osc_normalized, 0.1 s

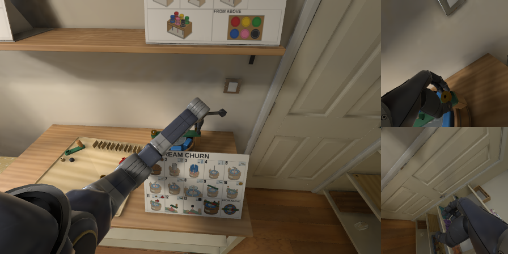R 352 -400 1278, 26 -33 -91, 89 -29 36, 41, tips 15 19 125, 21 75 126, 4 74 125, -12 74 122, -27 77 110. L 652 138 1054, -1 1 -100, -95 -30 1, 22, tips 15 -26 124, 24 -63 125, 6 -64 125, -10 -43 56, -22 -41 51. Base. Camera 113 21 1597, 69 20 -69, 28 -96 0

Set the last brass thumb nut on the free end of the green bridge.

[0.000, 0.000, 0.000, 0.000, 0.000, 0.000, 0.15, 0.000, 0.000, 0.000, 0.000, 0.000, 0.000, 0.000, 0.000, 0.000, 0.000, 0.000, 0.000, 0.000, 0.000, 0.000, 0.000, 0.000, -0.011, 0.000, 0.000, 0.000, 0.86, 0.000, 0.000, 0.000, 0.000, 0.000, 0.000, 0.000, 0.000, 0.000, 0.000, 0.000, 0.000, 0.000, 0.000, 0.000, 0.000, 0.000, 0.000]
